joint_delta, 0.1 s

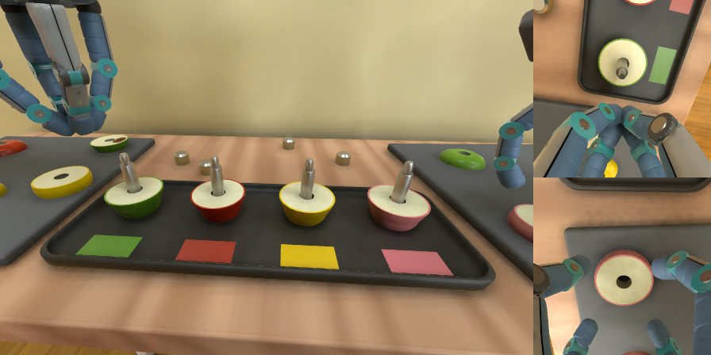R joints 99 77 -97 140 95 -70 129, 307 -251 56, -2 0 -100, 65 -76 -1, 63, tips 0 -38 124, 37 0 123, 0 38 123, -38 0 123. L joints 105 57 -89 123 -75 74 -45, 360 146 104, 0 -2 -100, -64 -77 1, 0, tips 0 6 125, 7 0 125, 0 -7 124, -8 0 124. Torso joints 389. Base. Head -2 30. Camera 168 -3 155, 86 -3 -50, -3 -100 0

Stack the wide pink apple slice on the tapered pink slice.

R491495496498488505504500t500500500i500500500m500500500r500500500 L497509500502499501493504t500506499i503500498m500495499r495500499 B500500500 E501500
